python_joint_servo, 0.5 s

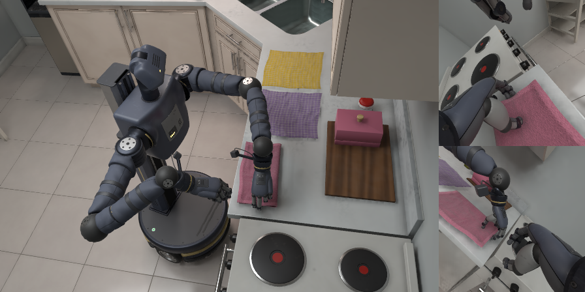R joints 86 80 -56 125 -91 66 -158, 469 -269 1052, 23 11 -97, 86 43 26, 29, tips 15 24 124, 24 69 125, 6 69 125, -10 40 66, -21 39 59. L joints 100 -1 -95 63 107 -58 -12, 564 -156 927, -2 8 -100, -29 95 8, 51, tips 15 -14 124, 23 -80 125, 6 -80 125, -10 -41 66, -22 -39 60. Torso joints 574. Base. Camera 892 -865 2196, -35 54 -77, 90 42 -11
right.servo_j([1.499, 1.404, -0.982, 2.188, -1.591, 1.146, -2.760])
right.gripper.move(0.029)
right.move_thumb(0.015, 0.024, 0.124)
right.move_index(0.024, 0.069, 0.125)
right.move_middle(0.006, 0.069, 0.125)
right.move_ring(-0.010, 0.040, 0.066)
right.move_little(-0.021, 0.039, 0.059)
left.servo_j([1.737, -0.015, -1.662, 1.093, 1.874, -1.010, -0.209])
left.gripper.move(0.051)
left.move_thumb(0.015, -0.014, 0.124)
left.move_index(0.023, -0.080, 0.125)
left.move_middle(0.006, -0.080, 0.125)
left.move_ring(-0.010, -0.041, 0.066)
left.move_little(-0.022, -0.039, 0.060)
torso.move(0.574)
base.move(0.000, 0.000, 0.000)

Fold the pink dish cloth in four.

right.servo_j([1.498, 1.403, -0.983, 2.184, -1.590, 1.145, -2.763])
right.move_middle(0.007, 0.069, 0.125)
right.move_ring(-0.010, 0.040, 0.065)
right.move_little(-0.021, 0.040, 0.059)
left.servo_j([1.722, 0.005, -1.664, 1.123, 1.859, -0.977, -0.200])
left.gripper.move(0.052)
left.move_index(0.024, -0.082, 0.126)
left.move_middle(0.006, -0.081, 0.126)
left.move_little(-0.021, -0.039, 0.060)
